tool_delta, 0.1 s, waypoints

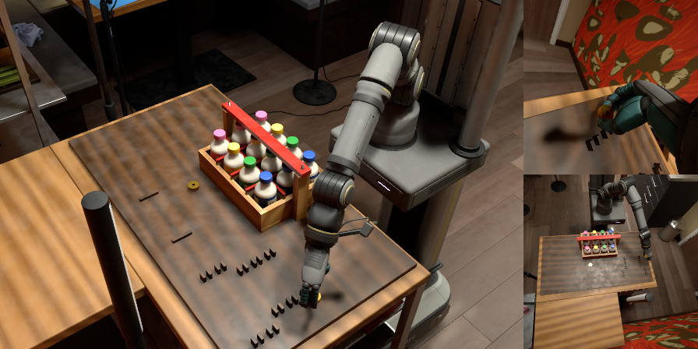R 104 910 630, 0 100 0, -41 0 -91, 19, tips 12 23 104, 20 55 105, 5 54 105. Base. Camera 977, 0 68 73, 100 0 0

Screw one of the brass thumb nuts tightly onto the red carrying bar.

R467436446500500500485t501515496i498491498m500494498 B501500500
